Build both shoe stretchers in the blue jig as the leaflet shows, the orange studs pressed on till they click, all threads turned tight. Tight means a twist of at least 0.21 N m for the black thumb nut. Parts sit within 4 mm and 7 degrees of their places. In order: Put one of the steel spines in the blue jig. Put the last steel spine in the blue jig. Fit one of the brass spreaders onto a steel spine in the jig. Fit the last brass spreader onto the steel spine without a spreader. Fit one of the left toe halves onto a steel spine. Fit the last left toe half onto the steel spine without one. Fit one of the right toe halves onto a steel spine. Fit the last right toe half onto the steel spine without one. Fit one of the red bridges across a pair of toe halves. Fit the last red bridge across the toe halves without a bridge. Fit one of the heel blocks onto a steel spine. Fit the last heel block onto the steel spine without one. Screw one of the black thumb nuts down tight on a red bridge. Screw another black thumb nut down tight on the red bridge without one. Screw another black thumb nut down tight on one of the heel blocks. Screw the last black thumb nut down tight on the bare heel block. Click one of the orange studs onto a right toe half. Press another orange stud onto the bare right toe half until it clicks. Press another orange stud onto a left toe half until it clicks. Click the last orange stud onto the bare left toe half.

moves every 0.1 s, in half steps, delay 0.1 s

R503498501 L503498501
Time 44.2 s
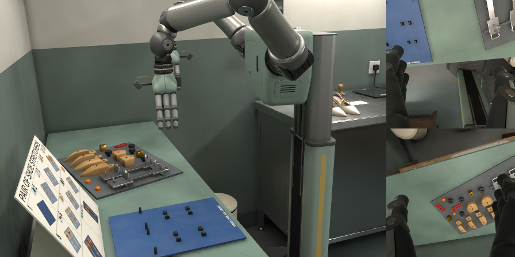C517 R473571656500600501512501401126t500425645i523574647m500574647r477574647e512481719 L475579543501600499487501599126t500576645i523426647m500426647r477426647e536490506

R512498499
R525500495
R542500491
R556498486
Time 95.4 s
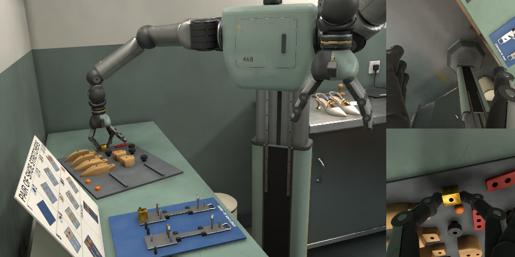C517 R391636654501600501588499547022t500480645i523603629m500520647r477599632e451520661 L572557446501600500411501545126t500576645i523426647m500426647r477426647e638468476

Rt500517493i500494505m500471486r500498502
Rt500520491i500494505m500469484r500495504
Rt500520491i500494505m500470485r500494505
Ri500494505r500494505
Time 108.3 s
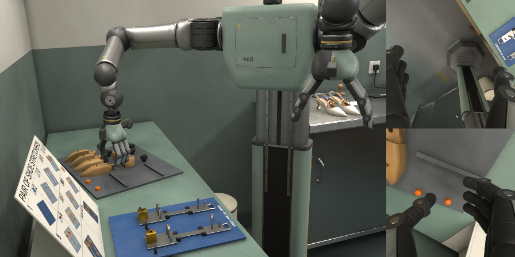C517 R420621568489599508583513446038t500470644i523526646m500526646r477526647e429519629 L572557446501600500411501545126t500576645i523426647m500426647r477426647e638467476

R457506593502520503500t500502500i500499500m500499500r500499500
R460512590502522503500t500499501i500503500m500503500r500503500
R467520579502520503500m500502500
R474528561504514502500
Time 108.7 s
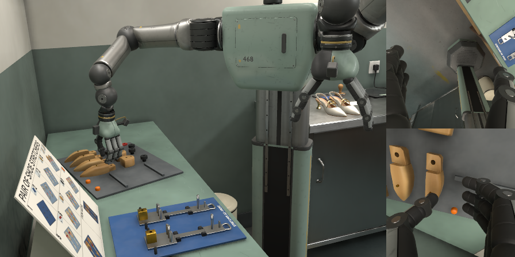C517 R411624587489599511573516434036t500472645i523526646m500526646r477526647e435519642 L572557446501600500411501545126t500576645i523426647m500426647r477426647e638468476

R484530537501508502500e507504510
R492526517501504502500e500508500
R500516507
hold
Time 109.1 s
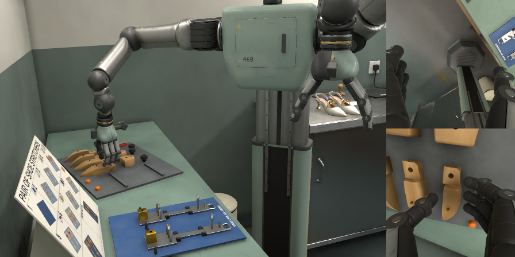C517 R409630592489599513571517431037t500472645i523527646m500527646r477527646e436520643 L572557446501600500411501545126t500576645i523426647m500426647r477426647e638468476

hold
hold
hold
hold
hold
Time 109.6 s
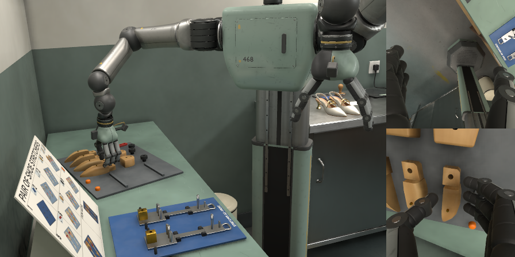C517 R409630593488598513571517431037t500472645i523527646m500527646r477527646e436520643 L572557446501600500411501545126t500576645i523426647m500426647r477426647e638468476

R503498498
hold
hold
hold
R503504505498500501500
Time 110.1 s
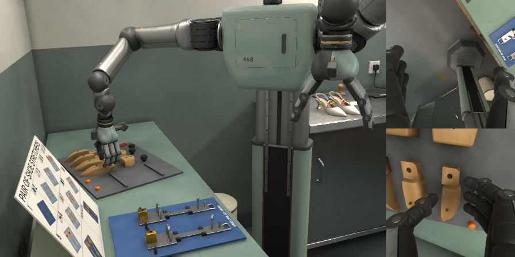C517 R409630592488598513571517431037t500472645i523527646m500527646r477527646e436520643 L572557446501600500411501545126t500576645i523426647m500426647r477426647e638468476

R506512508
R505518507
R502522503
R503520501
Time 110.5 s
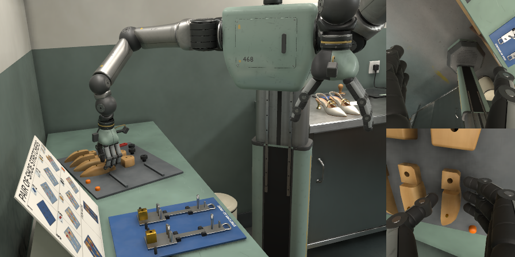C517 R409634593488599512570517431037t500472645i523527646m500527646r477527646e435520642 L572557446501600500411501545126t500576645i523426647m500426647r477426647e638468476

R503512501
R503504501
hold
hold
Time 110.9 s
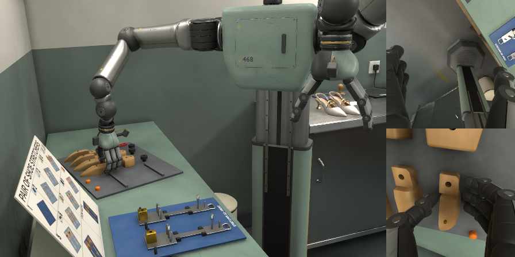C517 R409636593488599512570517431037t500472645i523527646m500527646r477527646e435520641 L572557446501600500411501545126t500576645i523426647m500426647r477426647e638468476

Rt500502500i500499500m500499500r500499500
Rt500505500i500496500m500495500r500495500
Rt500508500i500492500m500492500r500492500
Rt500505500i500490500m500490500r500490500
Rt500505500i500496500m500495500r500495500
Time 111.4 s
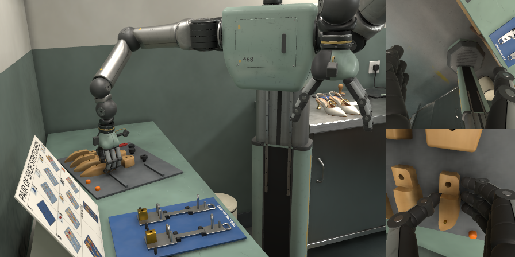C517 R409636593488599512570517431025t500477645i523520646m500520647r477520647e435520641 L572557446501600500411501545126t500576645i523426647m500426647r477426647e638468476

Rt500501500i500501500m500500499r500499500
Rt500510497i500498499m500498499r500497499
Rt500518493i500493497m500493497r500493497
Rt500524489i500488496m500488496r500488495
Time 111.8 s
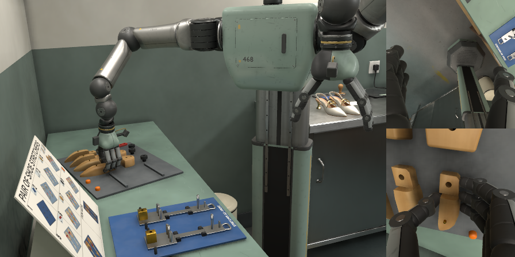C517 R409636593488599512570517431023t500479645i523521646m500520646r477520647e435520641 L572557446501600500411501545126t500576645i523426647m500426647r477426647e638468476

Rt500522490
Rt500521491i500488496m500487496r500487495
Ri500487496
Rr500487496
R501496502
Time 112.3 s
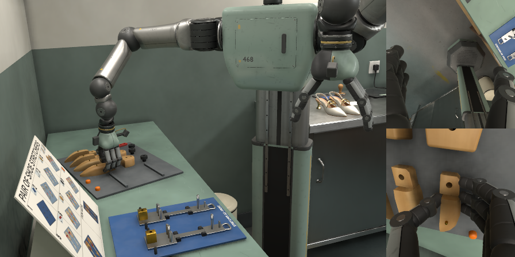C517 R409636593488599512570517431021t500480644i523520646m500519646r477520646e435520641 L572557446501600500411501545126t500576645i523426647m500426647r477426647e638468476

R503484501
R503470501
R507462495
R511458485
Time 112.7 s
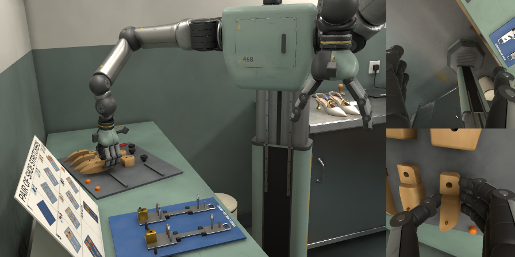C517 R410631593488599512571517431021t500480644i523520646m500519646r477520646e436520643 L572557446501600500411501545126t500576645i523426647m500426647r477426647e638468476

R522460465500502500500
R535464445500504500500
R545472428499506498500
R549478416499508498500
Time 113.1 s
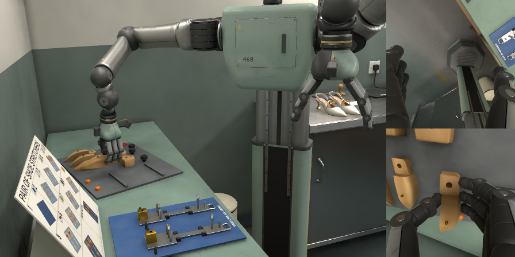C517 R416624582489599512569516429021t500480644i523520646m500519646r477520646e433520638 L572557446501600500411501545126t500576645i523426647m500426647r477426647e638468476

R553482411499508498500
R555484411499508498500
R555486414499508498500e469494405
R554486412497508499500e475490400
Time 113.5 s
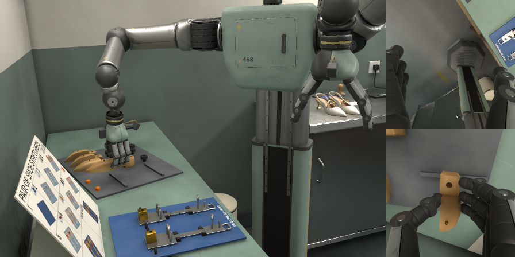C517 R427621562490599512564515425021t500480644i523520646m500519646r477520646e426519619 L572557446501600500411501545126t500576645i523426647m500426647r477426647e638467476

R553484411497508499500
R555486411499508498500
R554486412499508498500e493484391
R554488412497508499500e502470390 Le494498499
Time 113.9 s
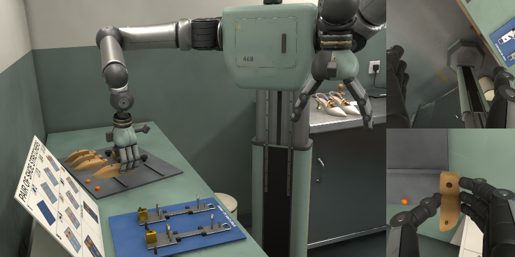C517 R438618543492599512560514421021t500480644i523520646m500519646r477520646e423517597 L572557446501600500411501545126t500576645i523426647m500426647r477426647e638467476

R554486409497508499500e509468389
R553486411497508499500e519480393
R553484411496508498500e524488401
R554486412498508497500e532482401
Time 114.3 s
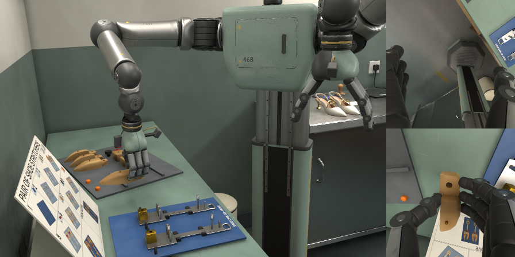C517 R450616522493599510555513417021t500480644i523520646m500519646r477520646e426512574 L572557446501600500411501545126t500576645i523426647m500426647r477426647e638467476

R554488412499508498500e539480398
R552492413497506499500t500520492r500486495e540490410
R550502417497506499500
R544512426497506499500
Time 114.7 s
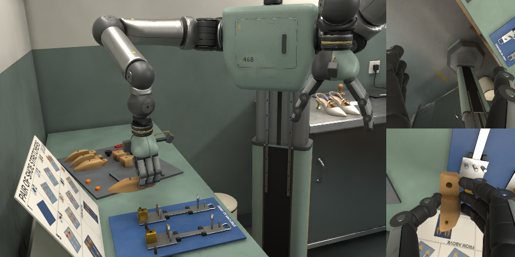C517 R461615503494599510550511414021t500480644i523520646m500519646r477520646e435510554 L572557446501600500411501545126t500576645i523426647m500426647r477426647e638467476

R533526446497506499500
R521536464
R511536480
R505530494
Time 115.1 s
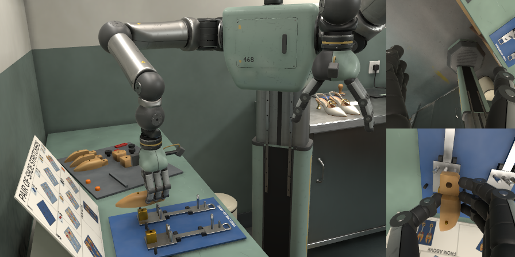C517 R466622494495599509548511413021t500480644i523520646m500519646r477520646e440515544 L572557446501600500411501545126t500576645i523426647m500426647r477426647e638467476

R501518502
hold
hold
hold
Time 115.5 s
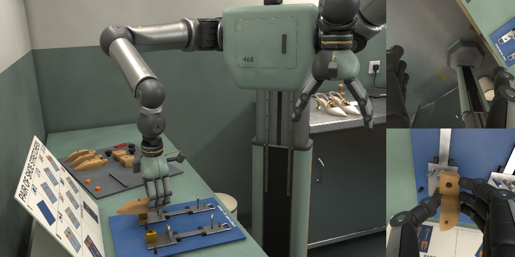C517 R466625494495599509548510413021t500480644i523520646m500519646r477520646e441517544 L572557446501600500411501545126t500576645i523426647m500426647r477426647e638467476

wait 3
R499498503
hold
R499498503
hold
hold
R499500503
R498504501500498500500
R497504502
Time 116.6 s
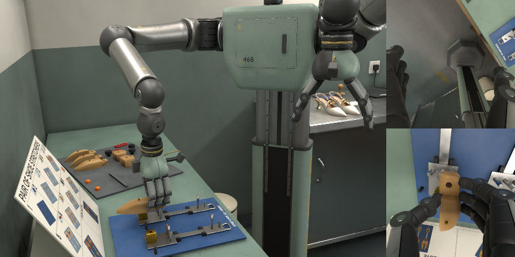C517 R466625494495599509548510413021t500480644i523520646m500519646r477520646e441517544 L572557446501600500411501545126t500576645i523426647m500426647r477426647e638467476

R499502503
R499502503
R501502502
R501502502
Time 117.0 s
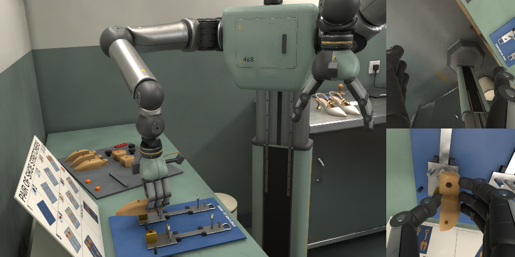C517 R466626494495599509549510413021t500480644i523520646m500519646r477520646e441517544 L572557446501600500411501545126t500576645i523426647m500426647r477426647e638467476

R501502502
R499502503
R499504503
R499506503
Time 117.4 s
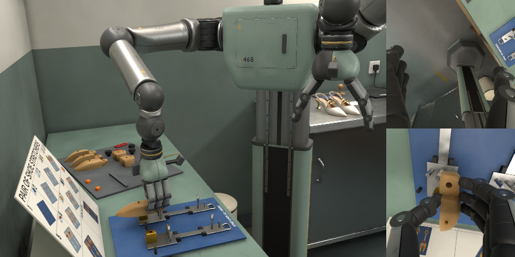C517 R466627493495599509549510413021t500480644i523520646m500519646r477520646e441518544 L572557446501600500411501545126t500576645i523426647m500426647r477426647e638467476

R502504503
R501502502
R501500502
R499500503
